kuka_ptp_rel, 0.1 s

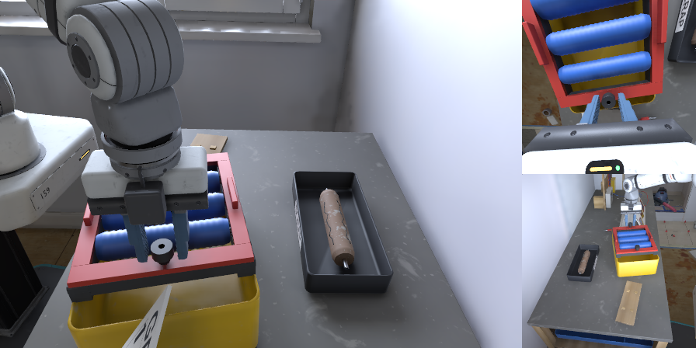R joints 32 31 82 0 67 -138, 564 -312 166, -1 1 -100, 96 28 0, 33. Torso joints 452. Camera 713 -589 482, -11 81 -58, 99 16 3

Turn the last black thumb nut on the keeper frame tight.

GRIP(0.3)
